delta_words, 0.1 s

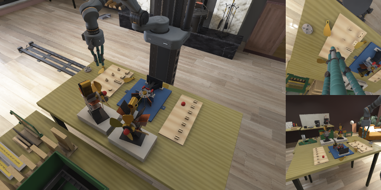R -255 620 854, 0 100 0, 76 0 65, 20. Base. Camera 745, 1 73 69, 100 -1 0

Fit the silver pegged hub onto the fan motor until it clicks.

R left 45 down 1 away 31 cw 1 B500500500
